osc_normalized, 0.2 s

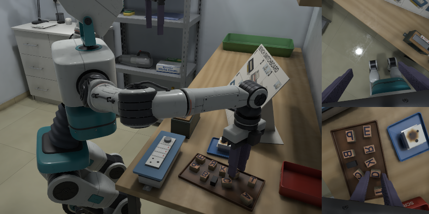R 400 -550 39, 0 0 -100, 97 23 0, 32. L 367 69 340, 0 0 -100, 0 -100 0, 128. Base. Camera -47 -1021 595, 33 81 -49, 93 -38 1

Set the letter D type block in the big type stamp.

[0.000, 0.001, -0.068, 0.000, 0.000, 0.000, 0.50, 0.000, 0.000, 0.000, 0.000, 0.000, 0.000, -1.00, 0.000, 0.000, 0.000]
